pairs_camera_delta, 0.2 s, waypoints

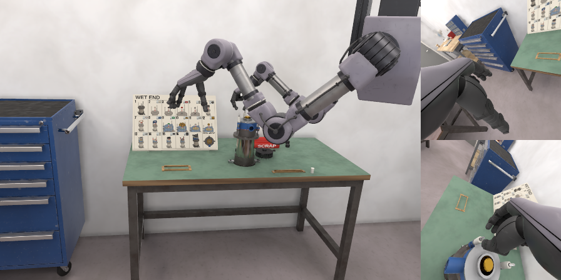R 151 -164 1670, -5 95 30, -98 -10 18, 23, tips 15 28 125, 22 66 125, 5 66 126, -11 40 66, -27 38 60. L -69 -117 1157, -4 95 30, 90 17 -41, 96, tips 15 12 123, 26 -105 124, 5 -106 125, -16 -106 122, -40 -102 103. Base. Camera 653, 4 -95 -30

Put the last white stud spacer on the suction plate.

R: position x=+33 y=-2 z=-12 rotation rx=-0.2 ry=-0.6 rz=-0.2 grip=+3 thumb thumb_x=+0 thumb_y=-2 thumb_z=+0 index index_x=+0 index_y=+2 index_z=+0 middle middle_x=+0 middle_y=+0 middle_z=+0 ring ring_x=+0 ring_y=+0 ring_z=+0 little little_x=+0 little_y=+0 little_z=+0 | L: position x=+0 y=-1 z=+0 thumb thumb_x=+0 thumb_y=+0 thumb_z=+0 index index_x=+0 index_y=+0 index_z=+0 middle middle_x=+0 middle_y=+0 middle_z=+0 | base forward=+0 left=+0 turn_left=+0.0
